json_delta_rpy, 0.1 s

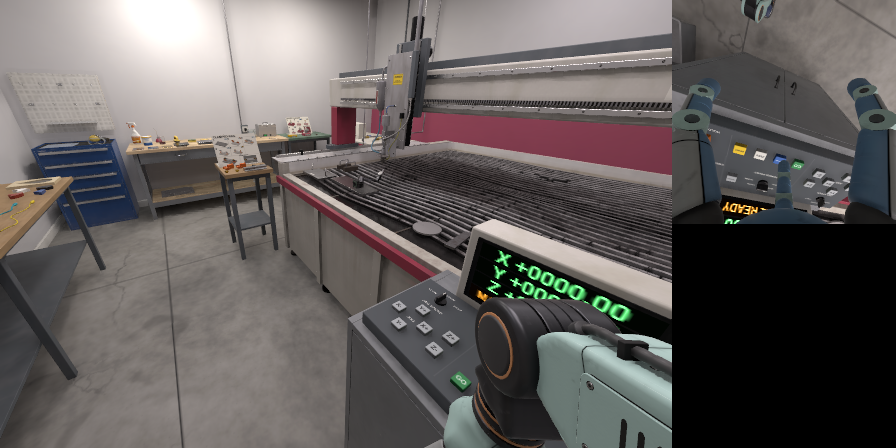R 224 358 1049, 0 0 -100, 0 100 0, 142, tips 0 -82 147, 71 41 147, -71 41 147. Base. Head 65 26. Camera 15 293 1479, 38 82 -44, 91 -42 0

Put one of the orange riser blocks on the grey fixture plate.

{"arm": {"position": {"x": 0.2, "y": 0.4, "z": 9.2}}}
